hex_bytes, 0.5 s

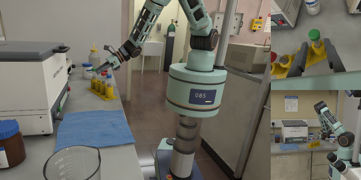R -194 222 863, -79 53 -31, -36 0 93, 35. Camera 311, 1 34 94, 100 -4 0

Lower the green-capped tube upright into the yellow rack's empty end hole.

8917B74C07FE7FE7F802F
